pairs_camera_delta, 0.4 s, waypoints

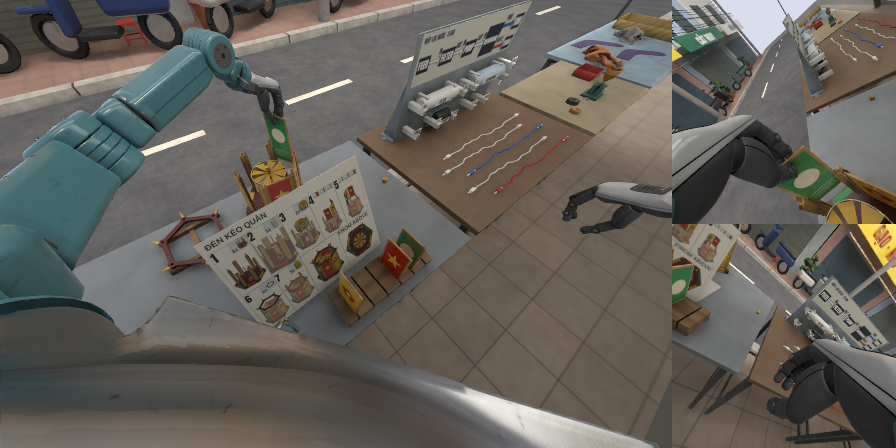R 540 -5 497, 1 53 85, -36 -79 50, 21, tips 15 29 124, 24 65 125, 6 65 125. L -176 -301 641, 3 54 84, -45 76 -46, 0, tips 15 -40 125, 24 -55 126, 6 -55 126. Base. Head 15 56. Camera 647, 0 -56 -83

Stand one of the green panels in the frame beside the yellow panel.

R: position x=+0 y=+0 z=+0 grip=+1 thumb thumb_x=+0 thumb_y=+0 thumb_z=+0 index index_x=+0 index_y=+0 index_z=+0 middle middle_x=+0 middle_y=+0 middle_z=+0 | L: position x=+0 y=+36 z=+53 rotation rx=+0.0 ry=+0.0 rz=-0.3 grip=-1 thumb thumb_x=+1 thumb_y=-6 thumb_z=-2 index index_x=-1 index_y=+3 index_z=-1 middle middle_x=+0 middle_y=+4 middle_z=-1 | base forward=+0 left=+0 turn_left=+0.0 | head pan=-0.1 tilt=+0.0
